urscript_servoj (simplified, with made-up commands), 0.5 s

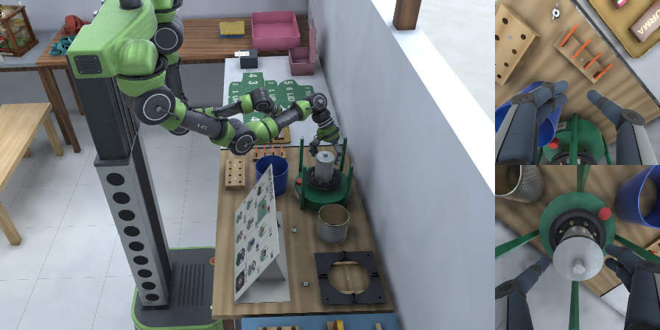R joints -32 41 56 -37 -84 -109, 662 63 212, -1 0 -100, -77 64 1, 82, tips 0 -50 145, 12 49 147, -12 49 147. L joints 5 -7 114 -21 -73 -147, 469 292 150, 0 -1 -100, 79 61 -1, 28, tips 0 23 145, 12 -22 147, -12 -22 147. Torso joints 727. Base. Camera 355 -1271 1327, 0 76 -65, 100 -3 -4
right: servoj([-0.5560, 0.7205, 0.9734, -0.6540, -1.4702, -1.8947])
right: rq_move(89)
right: set_thumb([0.000, -0.050, 0.145])
right: set_index([0.012, 0.049, 0.147])
right: set_middle([-0.012, 0.049, 0.147])
left: servoj([0.0863, -0.1191, 1.9818, -0.3669, -1.2695, -2.5702])
left: rq_move(199)
left: set_thumb([0.000, 0.023, 0.145])
left: set_index([0.012, -0.022, 0.147])
left: set_middle([-0.012, -0.022, 0.147])
set_torso([0.727])
set_base([0.000, 0.000, 0.0000])

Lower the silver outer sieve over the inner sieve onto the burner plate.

right: servoj([-0.5130, 0.6543, 1.2125, -0.6647, -1.5814, -2.0221])
right: rq_move(16)
right: set_thumb([0.000, -0.070, 0.146])
right: set_index([0.012, 0.070, 0.147])
right: set_middle([-0.012, 0.070, 0.147])
left: servoj([0.0851, -0.1191, 1.9820, -0.3679, -1.2701, -2.5693])
left: rq_move(198)
